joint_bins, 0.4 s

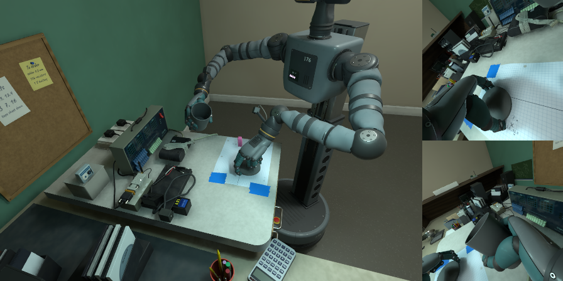R joints 64 64 -76 104 -82 21 -135, 499 -102 973, 0 84 -55, 100 0 0, 49, tips 15 14 123, 20 79 124, 4 76 125, -12 77 122, -27 89 109. L joints 64 45 -86 126 29 -83 82, 419 102 861, 2 1 -100, -100 0 -2, 77, tips 15 0 125, 24 -92 126, 6 -92 125, -10 -43 56, -22 -42 51. Torso joints 716. Camera 774 586 1455, -32 -72 -61, -88 46 -8

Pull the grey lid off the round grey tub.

128 128 128 128 128 128 128 90 128 128 128 128 128 128 128 128 128 128 128 128 128 128 128 124 127 126 125 123 132 129 166 128 128 128 128 128 128 128 128 128 128 128 128 128 128 128 128
